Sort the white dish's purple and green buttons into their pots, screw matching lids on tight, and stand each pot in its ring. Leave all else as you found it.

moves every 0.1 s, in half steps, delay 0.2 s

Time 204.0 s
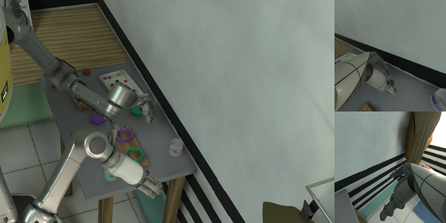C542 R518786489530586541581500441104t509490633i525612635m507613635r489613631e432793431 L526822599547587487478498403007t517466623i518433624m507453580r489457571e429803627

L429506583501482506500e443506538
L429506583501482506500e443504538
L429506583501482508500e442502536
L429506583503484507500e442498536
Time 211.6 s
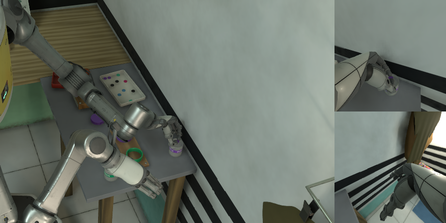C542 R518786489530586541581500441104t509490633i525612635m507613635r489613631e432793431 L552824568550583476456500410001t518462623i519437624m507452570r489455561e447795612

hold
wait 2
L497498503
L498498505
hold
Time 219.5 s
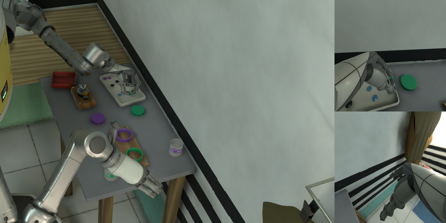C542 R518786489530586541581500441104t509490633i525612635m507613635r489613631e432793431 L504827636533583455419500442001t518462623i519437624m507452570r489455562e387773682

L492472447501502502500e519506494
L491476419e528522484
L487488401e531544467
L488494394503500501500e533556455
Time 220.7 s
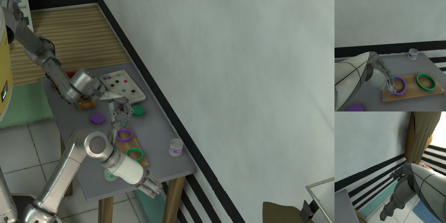C542 R518786489530586541581500441104t509490633i525612635m507613635r489613631e432793431 L498822582530585456418500443002t518462623i519437624m507452569r489455562e403797657

L487496395e538534411
L487496396t500494497e537528410
L487498396503502501500t500494497e534524409
L487498396t500494498e532518408
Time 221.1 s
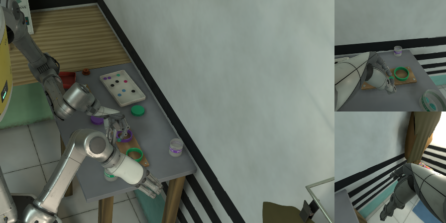C542 R518786489530586541581500441104t509490633i525612635m507613635r489613631e432793431 L495821559529585457417500444002t518462623i519437624m507452569r489455562e411805638

L487500401t500494498e527512412
L488508418t500494498e520508430
L490516443501502502500t500493498e510504452
L496510471t500493498e504502474
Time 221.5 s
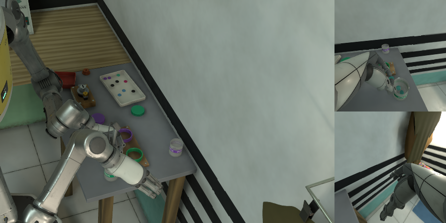C542 R518786489530586541581500441104t509490633i525612635m507613635r489613631e432793431 L493822537528586458417500444002t518462623i519437624m507452569r489455562e418810618

L497502493t500494498e503500492
Lt500494498
Lt500494497
Lt500494497
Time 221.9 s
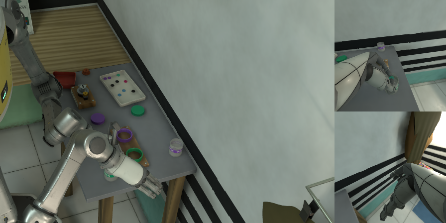C542 R518786489530586541581500441104t509490633i525612635m507613635r489613631e432793431 L492824531527587459417500445002t518462623i519437624m507452569r489455562e419810611

Lt500494498
L499498503t500494498
L498500505t500494498
Lt500493498
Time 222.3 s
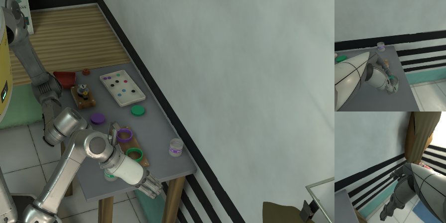C542 R518786489530586541581500441104t509490633i525612635m507613635r489613631e432793431 L492824531527587458416500445002t518462623i519437624m507452569r489455562e419810612

L499498503t500493498
Lt500493498
Lt499494498
Lt500497499i501503499
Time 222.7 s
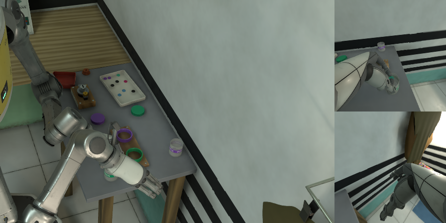C542 R518786489530586541581500441104t509490633i525612635m507613635r489613631e432793431 L492824531527587458416500445002t518462623i519437624m507452569r489455562e419810612

Lt500500499i500501500
Lt500501500i500499500
hold
Lt500502500i500498500
Lt499503500i499497500m500501505r500501504
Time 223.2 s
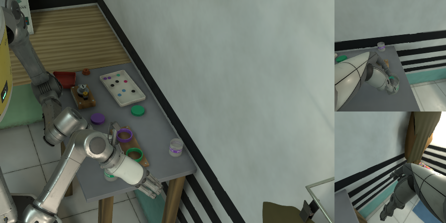C542 R518786489530586541581500441104t509490633i525612635m507613635r489613631e432793431 L492824531527587458416500445002t518462622i519437624m507452569r489455562e419810612

Lm500501507r500501506
Lm500501508r500502507
Li500500499r500501505
hold
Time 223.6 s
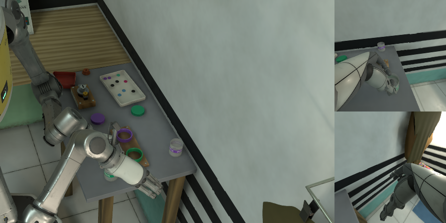C542 R518786489530586541581500441104t509490633i525612635m507613635r489613631e432793431 L492824531527587458416500445006t517465623i518433624m507453574r489456566e419810612

Lm499500502
Lr500500501
L496492515503498501500
L493480540507494506500m500499501
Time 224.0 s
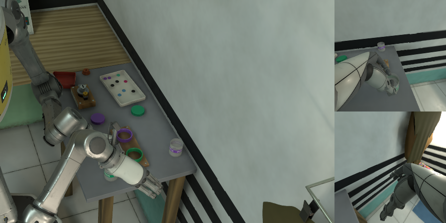C542 R518786489530586541581500441104t509490633i525612635m507613635r489613631e432793431 L492824531527587458416500445006t517466623i518433624m507453578r489457570e419810612

L492478567509492511500e501494523
L489488590510490513500e495494544
L488498603512490512500e487494556
L488502608512492512500e483492560
